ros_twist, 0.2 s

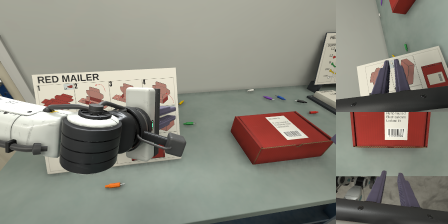R 414 -418 178, 7 0 -100, 0 -100 0, 30. L 499 -6 191, 81 -37 -45, -47 4 -88, 12. Base. Head 0 36. Camera 158 0 443, 81 0 -59, 0 -100 0

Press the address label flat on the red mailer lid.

right_twist: {linear: {x: 0.000, y: 0.000, z: 0.000}, angular: {x: 0.00, y: 0.00, z: 0.00}}
right_gripper: {position: 0.030}
left_twist: {linear: {x: 0.000, y: 0.000, z: 0.000}, angular: {x: 0.00, y: 0.00, z: 0.00}}
left_gripper: {position: 0.012}
cmd_vel: {linear: {x: 0.000, y: 0.000}, angular: {z: 0.37}}
head: {pan: 0.00, tilt: 0.00}
